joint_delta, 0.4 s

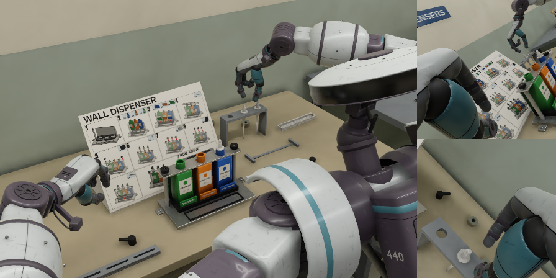R joints 134 47 -94 96 80 -60 29, 853 -164 980, -1 -1 -100, 92 40 -1, 16, tips 21 32 153, 23 83 154, 9 54 93. L joints 120 116 -87 125 154 -38 -69, 504 451 1014, 42 -41 -81, -58 57 -58, 4, tips 21 -41 153, 24 -76 155, 8 -54 93. Torso joints 316. Base. Camera -383 575 1671, 77 -36 -52, -43 -90 -2

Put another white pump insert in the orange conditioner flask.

R475488497503474517517500t500500500i500500500m500500500 L500500500500500500500501t500499500i500500500m500500500 B500500500
